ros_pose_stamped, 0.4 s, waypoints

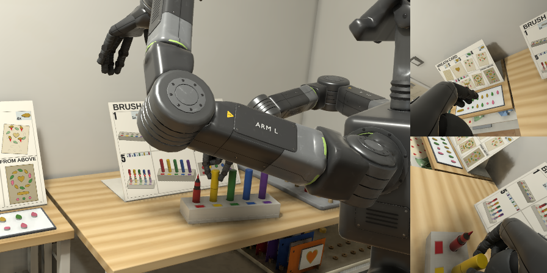R 492 -41 119, 3 1 -100, 94 33 3, 7, tips 16 30 124, 16 60 125, 7 45 63, -10 43 56, -22 42 51. L 499 283 417, 0 0 -100, -100 0 0, 96, tips 15 12 123, 21 -106 124, 4 -106 125, -13 -107 122, -28 -104 102. Base. Camera -176 999 543, 55 -80 -25, -81 -58 8
right_pose: {position: {x: 0.4916, y: -0.0408, z: 0.1185}, orientation: {x: 0.579, y: 0.815, z: 0.015, w: 0.008}}
right_gripper: {position: 0.0073}
right_thumb: {thumb_x: 0.0155, thumb_y: 0.0299, thumb_z: 0.1241}
right_index: {index_x: 0.0156, index_y: 0.0595, index_z: 0.1254}
right_middle: {middle_x: 0.0070, middle_y: 0.0447, middle_z: 0.0626}
right_ring: {ring_x: -0.0103, ring_y: 0.0428, ring_z: 0.0561}
right_little: {little_x: -0.0219, little_y: 0.0417, little_z: 0.0512}
left_pose: {position: {x: 0.4988, y: 0.2825, z: 0.4175}, orientation: {x: 0.707, y: -0.707, z: -0.001, w: 0.001}}
left_gripper: {position: 0.0960}
left_thumb: {thumb_x: 0.0150, thumb_y: 0.0120, thumb_z: 0.1231}
left_index: {index_x: 0.0211, index_y: -0.1057, index_z: 0.1242}
left_middle: {middle_x: 0.0040, middle_y: -0.1062, middle_z: 0.1253}
left_ring: {ring_x: -0.0126, ring_y: -0.1069, ring_z: 0.1215}
left_little: {little_x: -0.0282, little_y: -0.1044, little_z: 0.1022}
base: {forward: 0.0000, left: 0.0000, turn_left: 0.000}

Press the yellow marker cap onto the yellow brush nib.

right_pose: {position: {x: 0.4912, y: -0.0406, z: 0.1083}, orientation: {x: 0.580, y: 0.815, z: 0.014, w: 0.007}}
right_gripper: {position: 0.0000}
right_thumb: {thumb_x: 0.0166, thumb_y: 0.0488, thumb_z: 0.1182}
right_index: {index_x: 0.0186, index_y: 0.0412, index_z: 0.1183}
right_middle: {middle_x: 0.0069, middle_y: 0.0442, middle_z: 0.0628}
right_ring: {ring_x: -0.0107, ring_y: 0.0424, ring_z: 0.0556}
right_little: {little_x: -0.0213, little_y: 0.0409, little_z: 0.0514}
left_pose: {position: {x: 0.4988, y: 0.2824, z: 0.4175}, orientation: {x: 0.707, y: -0.707, z: -0.001, w: 0.000}}
base: {forward: 0.0001, left: 0.0000, turn_left: 0.000}
